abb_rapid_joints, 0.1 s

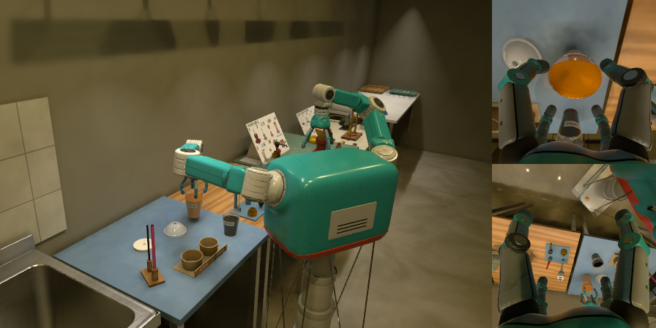R joints 106 56 -53 120 127 -104 6, 284 -143 424, 0 0 -100, 0 100 0, 126, tips 0 -73 123, 72 0 123, 0 72 123, -72 0 123. L joints 80 48 -79 63 -86 82 19, 585 301 148, 0 1 -100, 98 -19 0, 87, tips 0 52 124, 50 0 123, 0 -48 123, -48 0 123. Torso joints 496. Base. Camera -958 837 930, 83 -43 -37, -45 -89 4
T_ROB_R: MoveAbsJ [106.0,56.0,-52.7,119.9,126.8,-104.1,5.8], vmax, fine, tool0;
T_ROB_R: g_MoveTo 126.1;
T_ROB_R: Set_thumb [0.0,-72.6,123.2];
T_ROB_R: Set_index [72.4,0.0,123.3];
T_ROB_R: Set_middle [0.0,72.4,123.3];
T_ROB_R: Set_ring [-72.4,0.0,123.3];
T_ROB_L: MoveAbsJ [79.9,47.8,-79.3,62.9,-86.4,81.5,19.5], vmax, fine, tool0;
T_ROB_L: g_MoveTo 87.1;
T_ROB_L: Set_thumb [0.0,52.1,123.6];
T_ROB_L: Set_index [49.8,0.0,123.2];
T_ROB_L: Set_middle [0.0,-48.4,123.4];
T_ROB_L: Set_ring [-48.2,0.0,123.4];
Set_torso [495.5];
Set_base [0.0,0.0,0.0];

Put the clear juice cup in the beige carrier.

T_ROB_R: MoveAbsJ [106.1,56.2,-52.7,120.0,127.0,-104.1,5.8], vmax, fine, tool0;
T_ROB_R: Set_ring [-72.3,0.0,123.3];
T_ROB_L: MoveAbsJ [80.7,57.0,-80.1,77.8,-84.9,81.5,25.4], vmax, fine, tool0;
T_ROB_L: g_MoveTo 72.6;
T_ROB_L: Set_thumb [0.0,47.2,124.4];
T_ROB_L: Set_index [34.7,0.0,122.1];
T_ROB_L: Set_middle [0.0,-33.0,122.1];
T_ROB_L: Set_ring [-33.5,0.0,122.1];
